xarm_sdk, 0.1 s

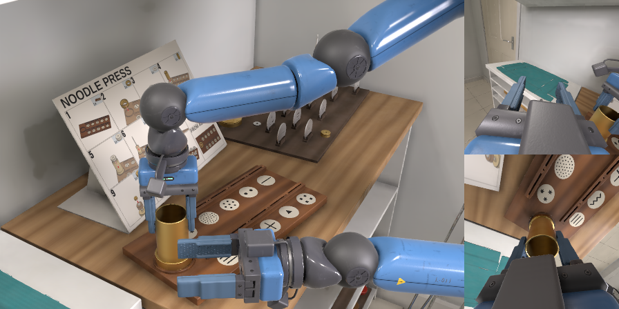R 614 142 107, -1 0 -100, -96 -28 1, 57. L 533 336 191, 96 26 0, 26 -96 0, 63. Base. Camera 384 842 670, 15 -85 -50, -98 -18 1
right.set_servo_cartesian([614.0, 141.7, 106.7, 179.6, -0.1, -73.6])
right.set_gripper_position(517)
left.set_servo_cartesian([532.7, 336.2, 191.5, -8.6, -89.8, -156.2])
left.set_gripper_position(569)
base.move(0.0, 0.0, 0.0)

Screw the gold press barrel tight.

right.set_servo_cartesian([614.0, 141.8, 107.3, 179.7, -0.1, -73.7])
right.set_gripper_position(652)
left.set_servo_cartesian([532.6, 335.9, 191.4, -10.9, -89.8, -153.9])
base.move(-0.1, 0.0, 0.0)
